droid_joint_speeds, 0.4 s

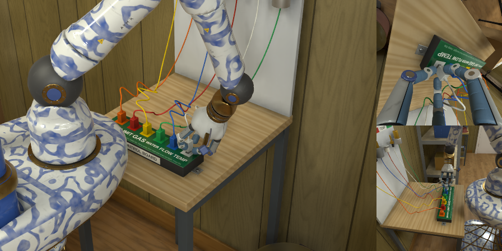R joints 45 40 4 121 31 44 -157, 355 -127 799, 3 51 -86, 1 86 51, 19, tips 0 -14 147, 17 8 145, -18 6 145. Torso joints 510. Camera -647 -910 1717, 65 52 -56, 62 -78 0

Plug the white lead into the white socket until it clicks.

[-0.31, -0.34, -0.15, 0.31, 0.06, -0.37, 0.58, 0.78, 0.000, -0.015, 0.000, 0.010, 0.007, 0.001, -0.013, 0.014, 0.003, 0.000]
